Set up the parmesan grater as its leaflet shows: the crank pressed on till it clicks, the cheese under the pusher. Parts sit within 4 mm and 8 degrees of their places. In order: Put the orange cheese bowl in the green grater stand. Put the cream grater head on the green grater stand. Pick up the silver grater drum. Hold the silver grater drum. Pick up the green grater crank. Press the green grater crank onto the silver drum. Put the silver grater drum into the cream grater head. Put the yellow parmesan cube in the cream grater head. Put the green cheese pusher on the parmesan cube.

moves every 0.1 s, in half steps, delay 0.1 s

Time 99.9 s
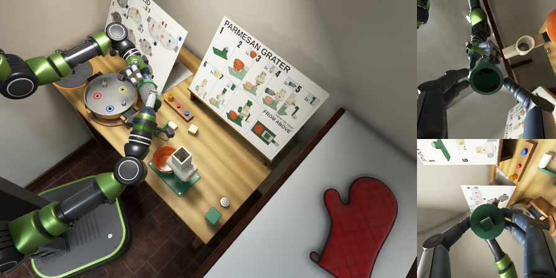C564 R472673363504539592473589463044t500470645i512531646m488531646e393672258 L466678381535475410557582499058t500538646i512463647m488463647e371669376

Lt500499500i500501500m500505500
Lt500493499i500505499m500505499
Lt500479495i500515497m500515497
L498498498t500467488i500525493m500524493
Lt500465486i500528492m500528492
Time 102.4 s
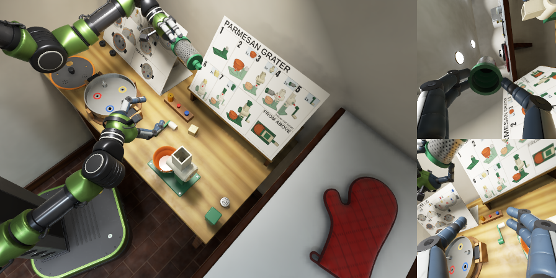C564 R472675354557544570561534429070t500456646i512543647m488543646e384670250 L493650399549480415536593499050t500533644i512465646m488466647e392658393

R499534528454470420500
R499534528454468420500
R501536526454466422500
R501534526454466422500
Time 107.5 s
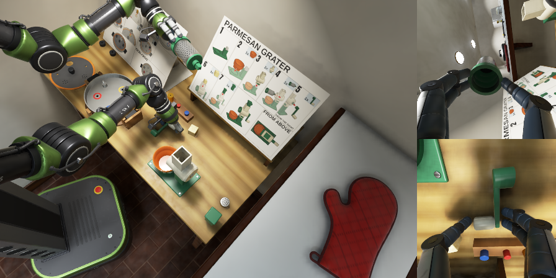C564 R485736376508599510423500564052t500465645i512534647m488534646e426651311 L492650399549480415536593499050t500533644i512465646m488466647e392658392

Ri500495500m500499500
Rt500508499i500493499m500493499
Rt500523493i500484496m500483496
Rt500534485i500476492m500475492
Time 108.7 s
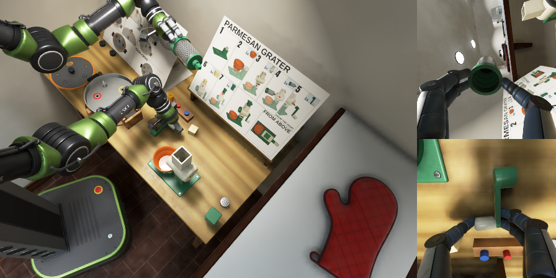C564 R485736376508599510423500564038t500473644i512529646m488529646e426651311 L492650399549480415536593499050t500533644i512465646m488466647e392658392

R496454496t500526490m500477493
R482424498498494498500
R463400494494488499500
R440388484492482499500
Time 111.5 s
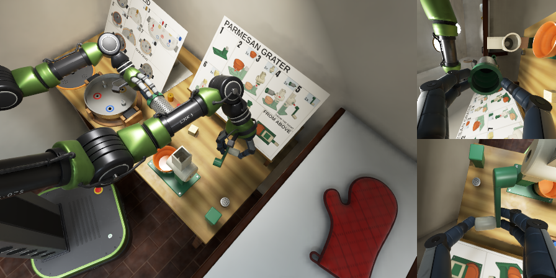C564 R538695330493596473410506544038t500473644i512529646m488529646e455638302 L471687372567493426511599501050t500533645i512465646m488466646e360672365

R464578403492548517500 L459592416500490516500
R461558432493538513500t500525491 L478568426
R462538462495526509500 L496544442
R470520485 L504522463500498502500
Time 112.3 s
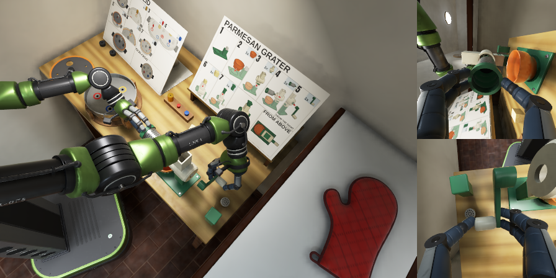C564 R529711313473593473428500570038t500473644i512529646m488529646e460636297 L466705354572500430501600500050t500533645i512465646m488466646e347672359

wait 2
L509498489
L518498480498500498500
L527500469496500496500
L533500465
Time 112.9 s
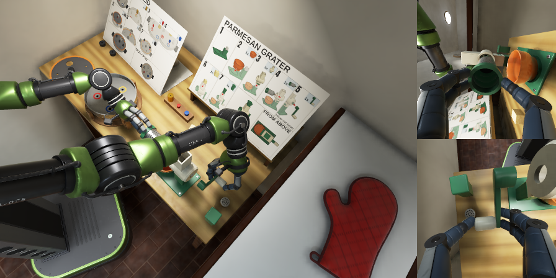C564 R529711313473593473429500570038t500473644i512529646m488529646e460636297 L467705353572500430501600500050t500533645i512465646m488466646e348672359

L535500464
L535498464
L533498465
L535498464
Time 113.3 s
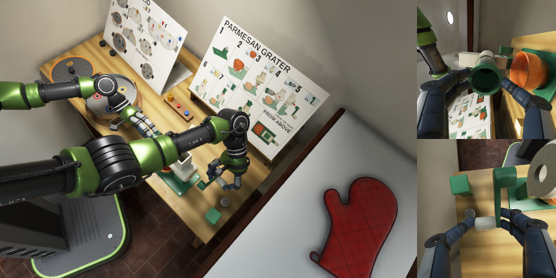C564 R529711313473593473429500570038t500473644i512529646m488529646e460636297 L472705348572498430502600499050t500533645i512465646m488466646e351672361

L532498463
L534498462
L535498464
L535498464
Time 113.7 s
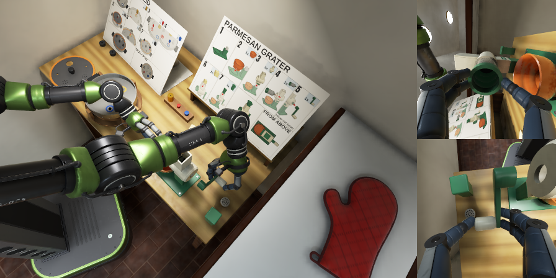C564 R529711313473593473429500570038t500473644i512529646m488529646e460636297 L478705342572497430502600499050t500533645i512465646m488466646e355672362

L533498465
L531498467
L527498469
L521498474
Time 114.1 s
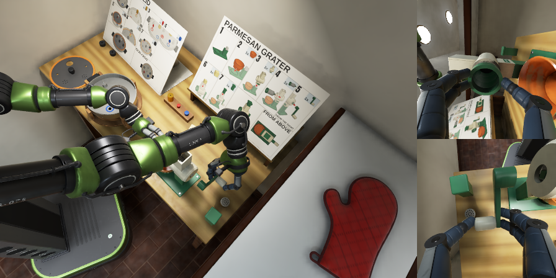C564 R529711313473593473429500570038t500473644i512529646m488529646e460636297 L484705337572498430502600499050t500533645i512465646m488466646e359672362

L514498482
hold
hold
hold
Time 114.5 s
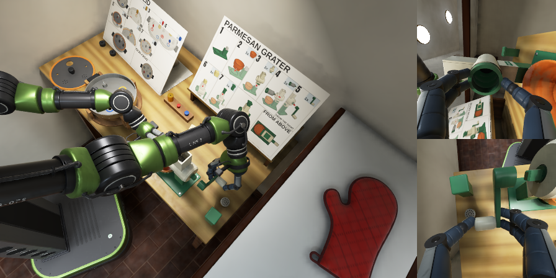C564 R529711313473593473429500570038t500473644i512529646m488529646e460636297 L487705334572498431502600499050t500533645i512465646m488466646e362671363

hold
R488498505502502502500
R481500512504504504500
R478500516
R478500516
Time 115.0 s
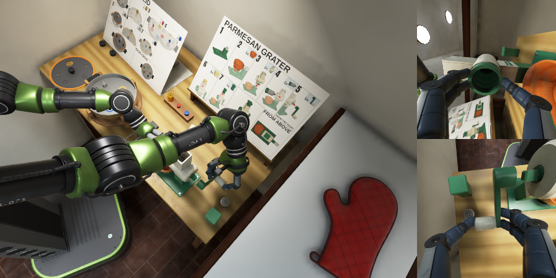C564 R529711313473593474429499570038t500473644i512529646m488529646e459637297 L487705334572498430502600499050t500533645i512465646m488466646e362671363

R481498514502502502500
R483498512
R487498507
hold
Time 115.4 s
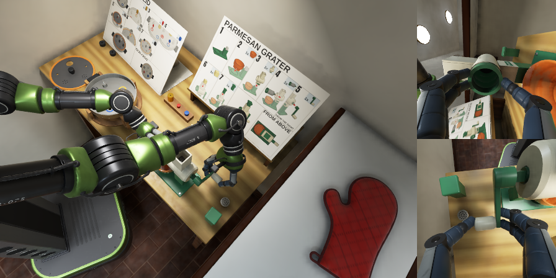C564 R526712316471593476430497571038t500473644i512529646m488529646e458638298 L487705334572498430502600499050t500533645i512465646m488466646e362671363

hold
hold
hold
R494496503
R489496507 L500498498
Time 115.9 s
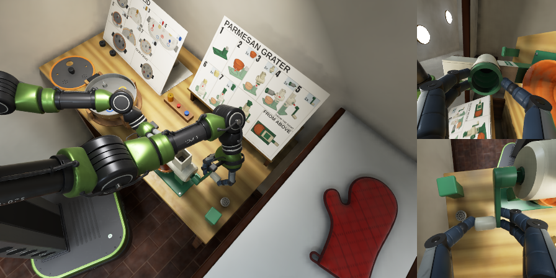C564 R525712317471593476430496571038t500473644i512529646m488529646e457638298 L487705334572498430502600499050t500533645i512465646m488466646e362671363

R485496510500502498500 L502498496
R481496512498504496500
R481496510498508496500 L503498494
R479498512496508496500 L505498491
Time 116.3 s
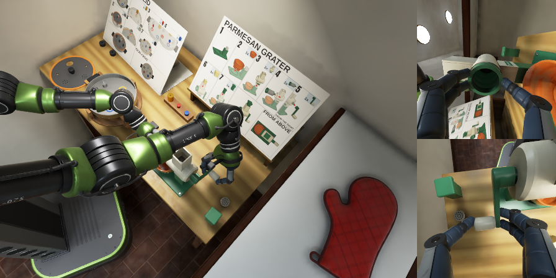C564 R523711318471593476431497572039t500472644i512528646m488528646e456639298 L487705333572498430502600499050t500533644i512465646m488466646e362671363

R479498510496508498500 L507498491
R479498510498508498500t500528491i500483493m500482494 L509498489
R481498508i500485494m500485495
R481498508500506500500t500531489i500485494m500484494 L509498489t500466487i500529493m500529492
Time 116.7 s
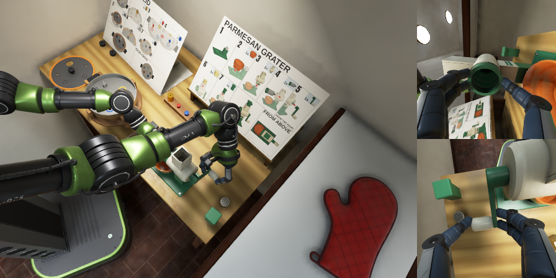C564 R522711319473593475433501574039t500467645i512522645m488524646e455640299 L487705333572497430502600499050t500533644i512465646m488466646e362671363

Rt500533488i500485495m500483494
Rt500534488i500484495m500483494
Rt500536487i500484494m500482494
R484496506500506502500
Rm500483494
hold
R486498503500504502500
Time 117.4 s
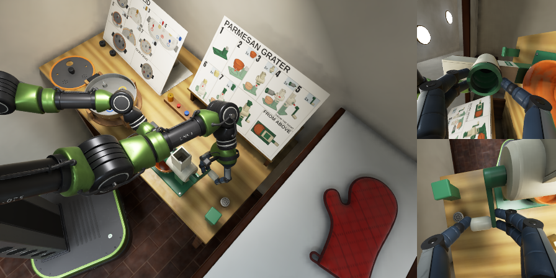C564 R522711320473593475434501575039t500465645i512521645m488522645e454640299 L487705333572497430503600499050t500531644i512464646m488464646e362671363

R494498501502500504500 L505498493
R501498494503496506500 L504498496
R507498491505494506500 L500498500
R509500489505492506500 L496498502
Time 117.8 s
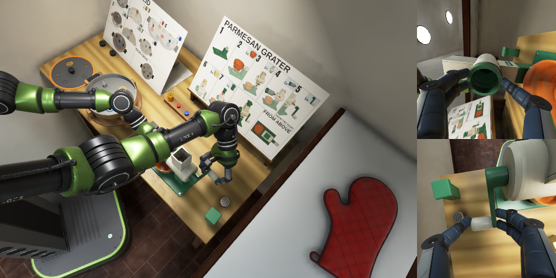C564 R522711319472593475432499573039t500467645i512522645m488523646e455640299 L487705333572497430503600499050t500531644i512464646m488464646e362671363

R507500491t500532489
Rt500529490i500478493m500478493
Rt500526491i500476492m500477492
hold
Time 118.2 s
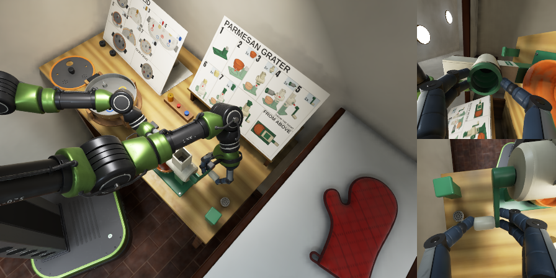C564 R523712318471593476430497572038t500471644i512527646m488527646e456639298 L487705334572497430502600499050t500532644i512464647m488465646e362671363

hold
R500498498t500513497i500488497m500488497
R498498498t500501500i500499500m500499500 L496500500
Rt500499500i500501500m500501500
R498496500t500497500i500502500m500502500 L496500500498500500500
R500486502t500496500i500503500m500503500 L496500500491500509500
R504472504t500492500i500508500m500508500 L496500498478500520500
R511456505t500491500i500511500m500510500 L496500498462500538500
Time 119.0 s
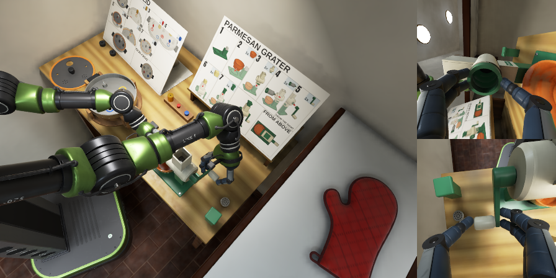C564 R523711319471593476430497572046t500468645i512530646m488531647e456639298 L487706334572497430501600497050t500532644i512464647m488465646e362671363

R514444503i500508500 L498500498449500551500
R518438496t500496501 L498498498440500560500
R519436490 L498498498434502565500
R518440484 L496498496432502567500
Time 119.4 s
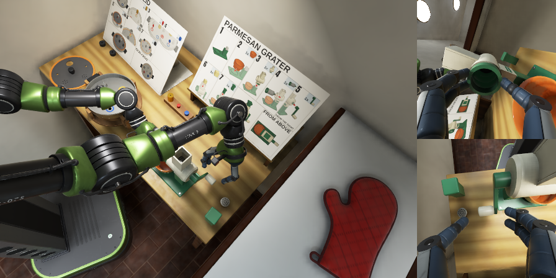C564 R525705319471593476430497571063t500460645i512540646m488539647e457638299 L487706334573497431482596477050t500532644i512464647m488465646e366671363

R516448482 L496498496434502565500
R511464485 L496496496443502556500
L496496498456502545500
R498490496 L496498498473500529500
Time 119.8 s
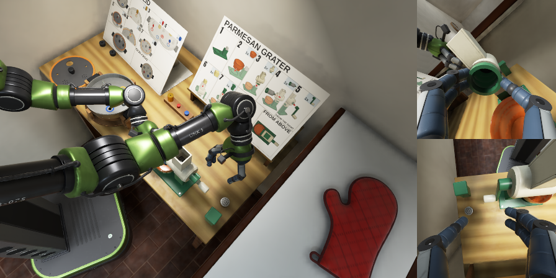C564 R529696317471593476430497571065t500458646i512540646m488540647e458637298 L486705333573498432449565444050t500532644i512464647m488465646e373670365

hold
hold
hold
R498498498 L498498500500502500500
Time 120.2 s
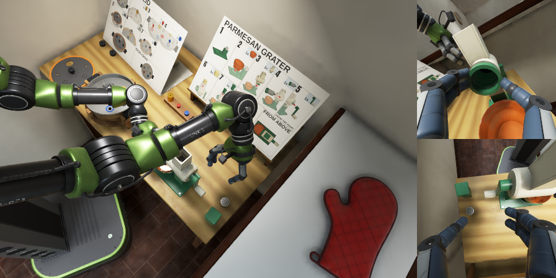C564 R529695317471593476430497571065t500458646i512540646m488540647e458637298 L486705333574499432442552437050t500532644i512464647m488465646e374670366

hold
hold
R491486495504500496500 Lt500475492i500523495m500523495
R483468490507500491500 Lt500491498i500508499m500508499
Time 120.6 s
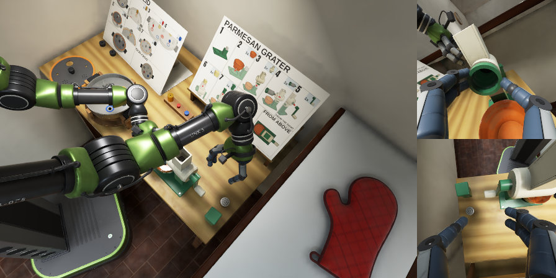C564 R529695317471593476430497571065t500458646i512540646m488540647e458637298 L486705333573499432442551437050t500532644i512464647m488465646e375669366

R470442481513498485500 Lt500501500i500499500m500499500
R459418472516496478500 L496498498t500502500i500498500m500498500
R442400462521496474500 L483498512t500502500i500497500m500497500
R427392453525496469500 L471500527502502500500t500503500i500496500m500496500
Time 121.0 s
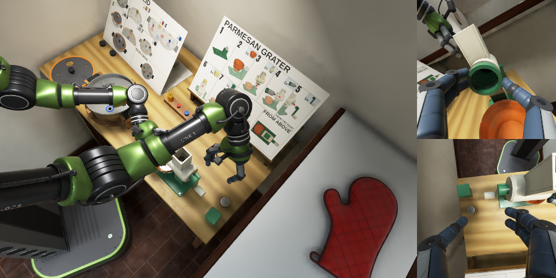C564 R526688315478596481429498571065t500458646i512540646m488540647e452646293 L486705333573499432442551437055t500534644i512462647m488462647e375669366

R408404441527496467500 L469502549515512492500t500512501i500491500m500491500
R395430432527496467500 L476504565535524484500t500511501i500494500m500494500
R390484431527496467500 L495504569552538477500i500497500
R397538432527496467500 L512508563563546471500
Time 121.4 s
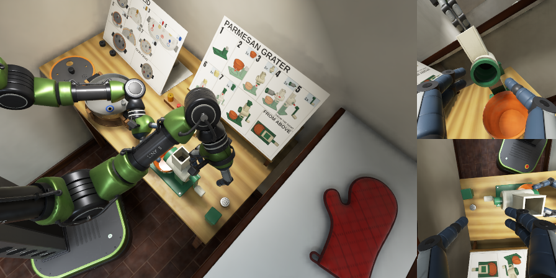C564 R516674308494600493428500569065t500458646i512540646m488540647e438659284 L483706338571501430441555441068t500542645i512456647m488456647e374670367

R410584441527496467500 L524508556569550469500
R425610449527496467500 L529508549573552468500
R435624458527496465500 L531506547573552468500
R442628464527496467500 L529504543575552468500
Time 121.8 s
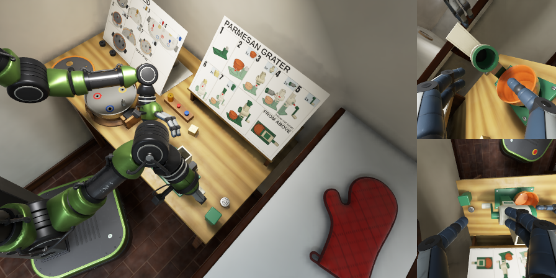C564 R500682298514599510426504567065t500458646i512540646m488540647e413670268 L484708348551519416443580483074t500546645i512455647m488455647e385666372

R451612473525496471500 L528504541573554468500
R462588480520496476500 L526504540575554468500
R477556488 L528504537573552468500
R487530493507498491500 L528506537573552468500
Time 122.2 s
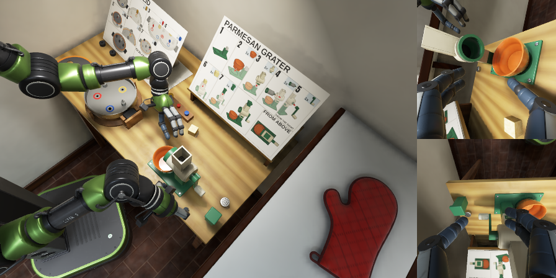C564 R493699293528594522426507567065t500458646i512540646m488540647e388671256 L488709354534543416457586526074t500546645i512455647m488455647e394662373

L528504537573552468500
L526506536573552468500
L524504536573552468500
L524506536573552466500
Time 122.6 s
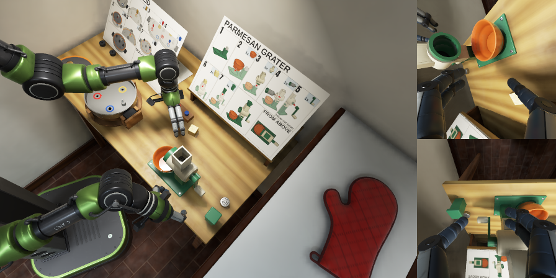C564 R492704292532591526425508566065t500458646i512540646m488540647e383671253 L493711362521572433489569571074t500546645i512455647m488455647e398661370

L524506538573552466500
L526510540573552466500
L528516541573550466500
R498498500 L530524539569548469500
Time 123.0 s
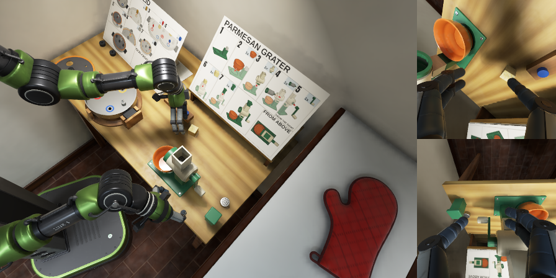C564 R491704292532591526425508566065t500458646i512540646m488540647e383671253 L497713368519590460523536591074t500546645i512455647m488455647e396662366

L527536529552536477500
L522544516531522485500
L515536507
L506522501506504495500
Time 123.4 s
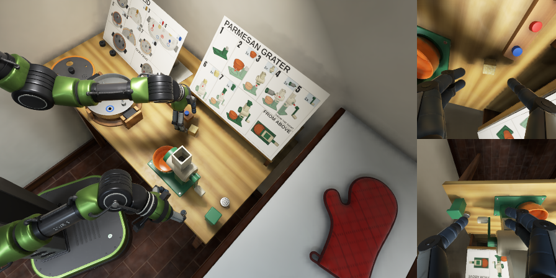C564 R491704292532591526425508566065t500458646i512540646m488540647e383671253 L502718374526595484545503589074t500546645i512455647m488455647e393663363

hold
hold
hold
hold
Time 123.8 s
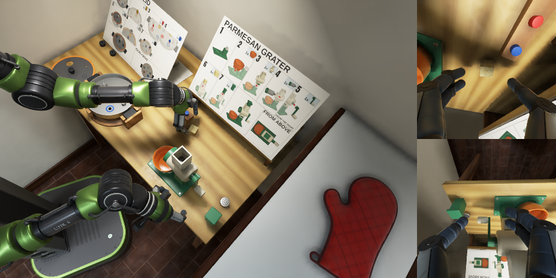C564 R492704292532591526425508566065t500458646i512540646m488540647e383671253 L503721374527595486547500588074t500546645i512455647m488455647e393663363

hold
hold
L498500502
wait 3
L504512498t500496500i500503500m500503500
L510528495t500487500i500512500m500512500
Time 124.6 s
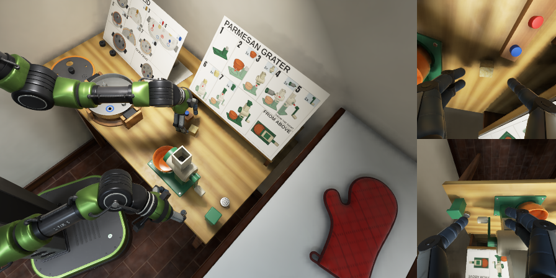C564 R492704292532591526425508566065t500458646i512540646m488540647e383671253 L503721375527595486547500588074t500546645i512455647m488455647e393663363

L513546493m500512500
L515554490498500498500t500489500i500512500m500512500
L513550493t500492499i500506499m500506499
L509540493t500498500i500503500m500503500
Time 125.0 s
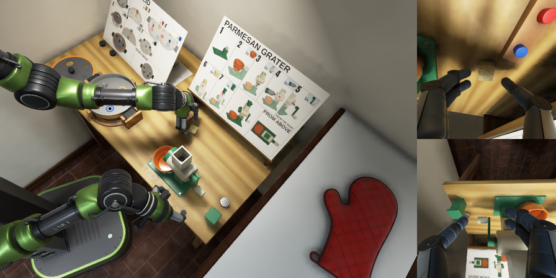C564 R491704292532591526425508566065t500458646i512540646m488540647e383671253 L505726374527595486547500588053t500535645i512465647m488465647e396662363

L506524495500500500500t500492499i500507499m500507499
Lt500483495i500514497m500514497
Lt500502500i500500501m500500501
Lt500508502i500495501m500495501
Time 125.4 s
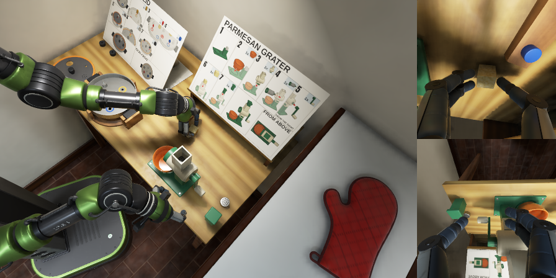C564 R492704292532591526425508566065t500458646i512540646m488540647e383671253 L507732373527595485547500588037t500527644i512472646m488473646e398661363

Lt500510503i500494501m500493501
Lt500504501i500497500m500497500
Lt500496500i500505500m500504500
Lt500491500i500508500m500508500
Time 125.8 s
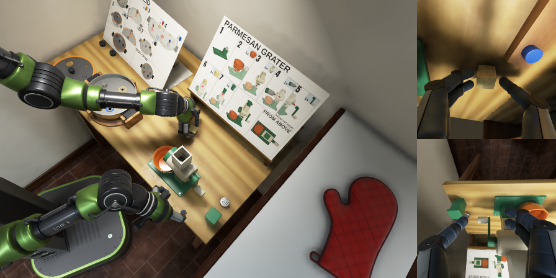C564 R491704292532591526425508566065t500458646i512540646m488540647e383671253 L507733373527595485547500588044t500531646i512470647m488470646e399661363

Lt500496499i500503499m500503499
Lt500498500i500502500m500502500
Lt500495500i500505500m500504500
Lt500496501i500504501m500504501
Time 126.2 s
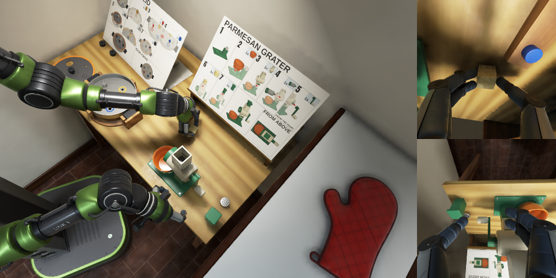C564 R492704292532591526425508566065t500458646i512540646m488540647e383671253 L507733373527595485547500588033t500525645i512476646m488475646e399661363

Lt500498500i500501500m500504500
Lt500496499i500503499m500502499
Lt500491497i500507498m500505498
L498500500t500487495i500510497m500509497
L498496500
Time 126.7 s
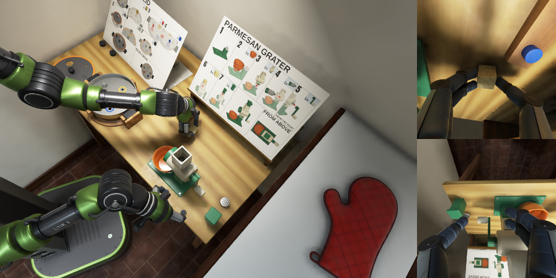C564 R492704292532591526425508566065t500458646i512540646m488540647e383671253 L507733373527595485547500588027t500522645i512478647m488478646e399661363

L498482500t500488496i500511497m500510497
L498460498
L497428494
L494400484500504500500
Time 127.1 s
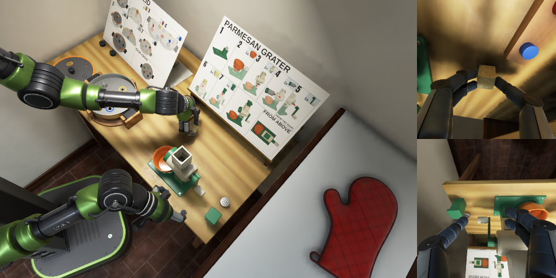C564 R492704292532591526425508566065t500458646i512540646m488540647e383671253 L507730373527595485547500588026t500521645i512478647m488478646e398661363

L491382471500508500500
L488372457500512500500
L487370447500514500500
L486370445500516500500
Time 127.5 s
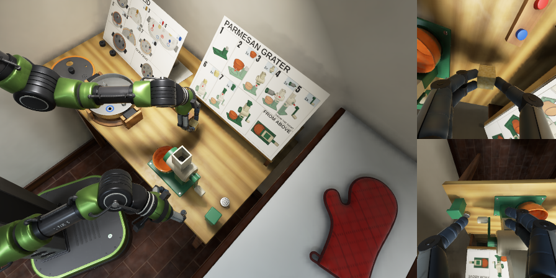C564 R491704292532591526425508566065t500458646i512540646m488540647e383671253 L506711368527595485550500587025t500521645i512478647m488478646e395662362

L486372441498516500500
L486372441498518500500
L486372439498518500500
L485374435500518502500
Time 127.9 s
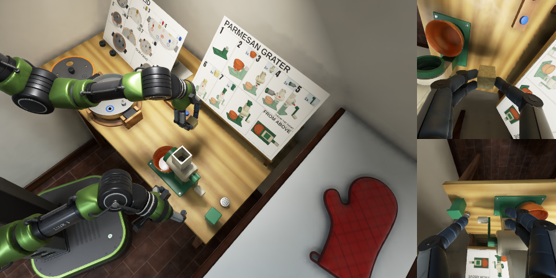C564 R492704292532591526425508566065t500458646i512540646m488540647e383671253 L504691359526595482558500582025t500521645i512478647m488478646e396662360

L482380425500518502500
L479392414500518502500
L478412398498516500500
L474436386498514500500
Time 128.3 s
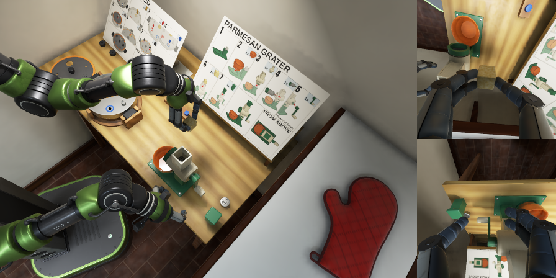C564 R492704292532591526425508566065t500458646i512540646m488540647e383671253 L501673347523595480565500576025t500521645i512478647m488478646e400660356

L474462382498514500500
L475482390500512500500
L480506418
L487522449
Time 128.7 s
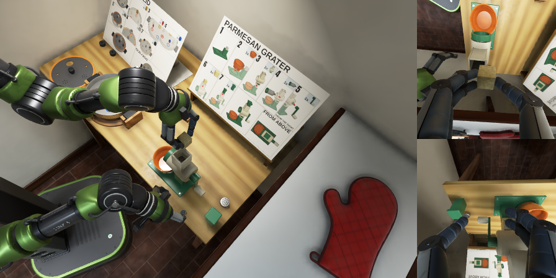C564 R492704292532591526425508566065t500458646i512540646m488540647e383671253 L498667331522595478570500571025t500521645i512478647m488478646e402658349

L492524477
hold
L496506500498500500500
hold
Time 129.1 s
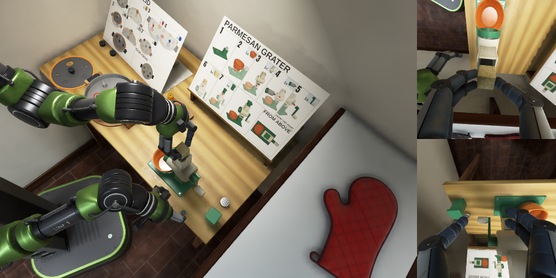C564 R492704292532591526425508566065t500458646i512540646m488540647e383671253 L497670324522595478571500570025t500521645i512478647m488478646e400659347

hold
hold
L498508502498500502500
L498520502496498504500
L498528502
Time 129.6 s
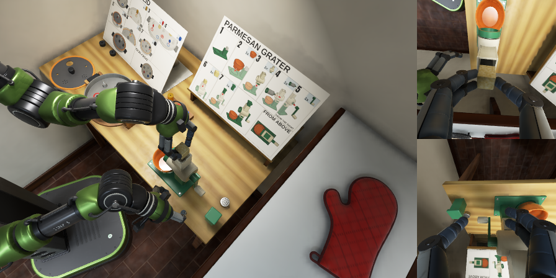C564 R492704292532591526425508566065t500458646i512540646m488540647e383671253 L497671324521595477571501570025t500521645i512478647m488478646e400659347

L498528502
L498526502
L498522500
L496516500
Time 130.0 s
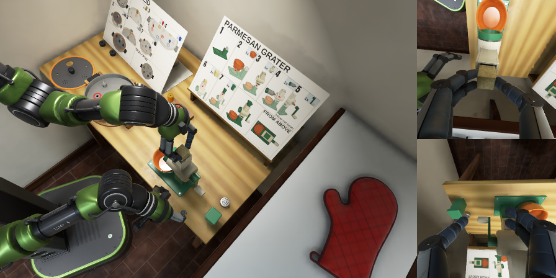C564 R492704292532591526425508566065t500458646i512540646m488540647e383671253 L497675324520595476570503571025t500521645i512478647m488478646e399659348

hold
Lt500490497i500512496m500511497
hold
hold
